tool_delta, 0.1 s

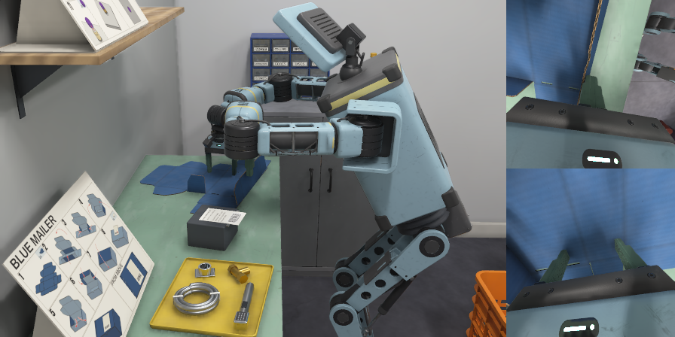R -118 737 1817, 0 100 1, -96 0 29, 85. L -15 682 1667, 0 100 -1, 96 0 -29, 0. Base. Camera 751, 0 37 93, 100 0 0

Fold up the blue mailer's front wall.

R500499517500499499500 L499472515501500499501 B500500500
